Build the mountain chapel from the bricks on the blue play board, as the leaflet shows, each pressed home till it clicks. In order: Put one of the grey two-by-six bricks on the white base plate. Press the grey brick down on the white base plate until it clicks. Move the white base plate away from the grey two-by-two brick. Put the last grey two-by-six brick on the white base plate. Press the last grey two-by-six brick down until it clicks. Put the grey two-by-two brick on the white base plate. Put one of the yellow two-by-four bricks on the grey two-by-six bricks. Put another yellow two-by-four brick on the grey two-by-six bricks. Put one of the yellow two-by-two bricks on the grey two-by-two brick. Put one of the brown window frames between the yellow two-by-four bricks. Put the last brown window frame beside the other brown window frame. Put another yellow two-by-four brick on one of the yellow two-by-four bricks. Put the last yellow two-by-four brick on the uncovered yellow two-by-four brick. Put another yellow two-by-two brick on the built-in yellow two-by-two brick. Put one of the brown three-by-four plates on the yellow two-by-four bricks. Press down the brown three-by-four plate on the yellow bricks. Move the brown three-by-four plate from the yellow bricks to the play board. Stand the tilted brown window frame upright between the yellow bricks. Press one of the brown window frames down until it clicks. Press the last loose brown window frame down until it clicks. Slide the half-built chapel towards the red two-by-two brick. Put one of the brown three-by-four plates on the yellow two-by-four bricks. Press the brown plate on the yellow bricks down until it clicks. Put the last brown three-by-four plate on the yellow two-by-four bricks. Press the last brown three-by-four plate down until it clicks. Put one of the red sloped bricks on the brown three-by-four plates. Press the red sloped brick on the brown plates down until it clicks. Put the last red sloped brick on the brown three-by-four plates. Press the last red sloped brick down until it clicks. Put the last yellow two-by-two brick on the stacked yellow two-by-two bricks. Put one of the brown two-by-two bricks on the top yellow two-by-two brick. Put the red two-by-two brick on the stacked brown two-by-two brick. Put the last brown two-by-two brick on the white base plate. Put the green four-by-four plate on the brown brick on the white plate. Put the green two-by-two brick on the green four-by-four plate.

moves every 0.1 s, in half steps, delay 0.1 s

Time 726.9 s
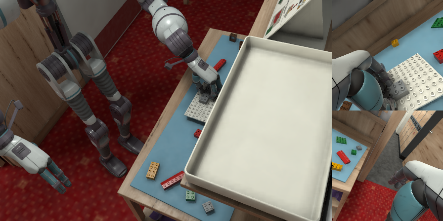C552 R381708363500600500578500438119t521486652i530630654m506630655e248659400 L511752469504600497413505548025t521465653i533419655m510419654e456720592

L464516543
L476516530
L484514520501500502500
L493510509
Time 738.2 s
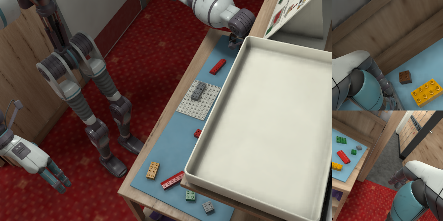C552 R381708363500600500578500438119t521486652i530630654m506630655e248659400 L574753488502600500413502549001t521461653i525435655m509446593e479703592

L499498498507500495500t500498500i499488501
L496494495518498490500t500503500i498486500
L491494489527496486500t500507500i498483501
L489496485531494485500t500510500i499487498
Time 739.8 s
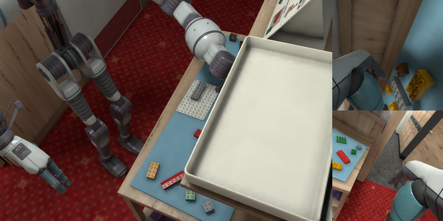C552 R381708363500600500578500438119t521486652i530630654m506630655e248659400 L568750483529571565409500540067t521501654i521382655m509446593e484706565

hold
L506508498
L516520497
L523534499500498500500
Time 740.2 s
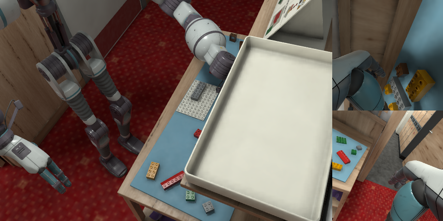C552 R381708363500600500578500438119t521486652i530630654m506630655e248659400 L570752483528571565408500540075t521507654i521377655m509446593e484706563

L526540504e502498490
L523538512
L516530517
L506520515
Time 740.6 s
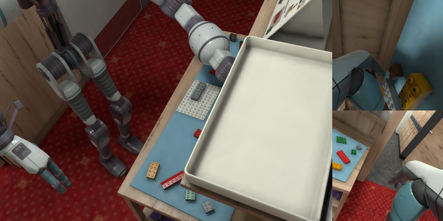C552 R381708363500600500578500438119t521486652i530630654m506630655e248659400 L574759485528571565408500539075t521507654i521377655m509446593e484706562

L501508508
hold
hold
Li500501500
Lt500497500i500504500
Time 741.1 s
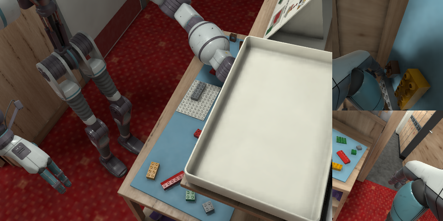C552 R381708363500600500578500438119t521486652i530630654m506630655e248659400 L574761486528571565408500540075t521507654i521377655m509446593e484707563

Li500504500
Lt500497500i500504500
Lt500497500i500504500
Li500504500
Lt500497500i500503500
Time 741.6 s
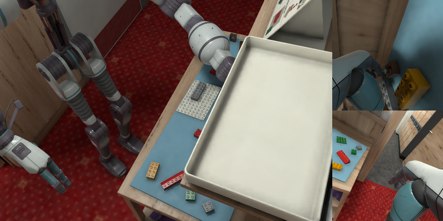C552 R381708363500600500578500438119t521486652i530630654m506630655e248659400 L574761486528571565408500540068t521503654i521383655m509446593e484707563

Li500503500
Lt500498500i500503500
Lt500498500
Lt500484501i501516501m500500497
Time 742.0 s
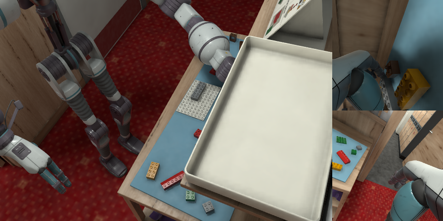C552 R381708363500600500578500438119t521486652i530630654m506630655e248659400 L574761486528571565408500540064t521501654i522387655m509446593e484707563

Lt501470500i502529499m500501496
Lt502465499i503534498
Lt502464498i503535497m500500496
Lm500500496
Lm500500496
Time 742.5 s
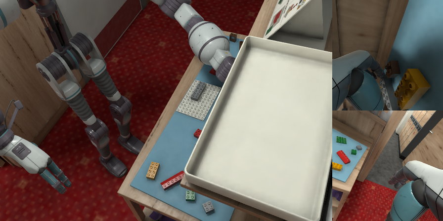C552 R381708363500600500578500438119t521486652i530630654m506630655e248659400 L574761486528571565408500540060t522498654i522389655m509446589e484707563

Lm500500496
hold
L500498500m500500496
L500482500492500501500
